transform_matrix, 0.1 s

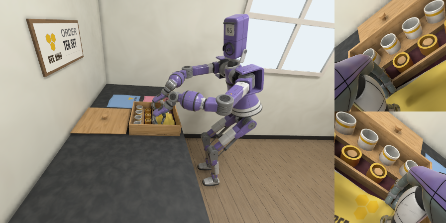R 626 54 56, -10 0 -100, 99 0 -10, 21, tips 15 29 124, 21 65 125, 4 65 125, -13 66 122. L 626 237 56, -10 0 -99, -99 1 10, 21, tips 15 -28 124, 21 -65 125, 4 -64 125, -13 -65 122. Base. Camera 715 1122 648, -13 -86 -49, -99 10 10
right matrix: 0.003 0.995 -0.100 0.626 1.000 -0.003 0.001 0.054 0.001 -0.100 -0.995 0.056; gripper: 0.021; thumb: 0.015 0.029 0.124; index: 0.021 0.065 0.125; middle: 0.004 0.065 0.125; ring: -0.013 0.066 0.122
left matrix: -0.005 -0.995 -0.100 0.626 -1.000 0.005 0.002 0.237 -0.001 0.100 -0.995 0.056; gripper: 0.021; thumb: 0.015 -0.028 0.124; index: 0.021 -0.065 0.125; middle: 0.004 -0.064 0.125; ring: -0.013 -0.065 0.122
base: 0.000 0.000 0.000

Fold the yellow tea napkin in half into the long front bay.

right matrix: 0.003 0.995 -0.100 0.627 1.000 -0.003 0.002 0.055 0.001 -0.100 -0.995 0.062; index: 0.021 0.066 0.125; ring: -0.013 0.065 0.122
left matrix: -0.006 -0.995 -0.100 0.626 -1.000 0.005 0.002 0.237 -0.001 0.100 -0.995 0.061; gripper: 0.022; index: 0.021 -0.066 0.125
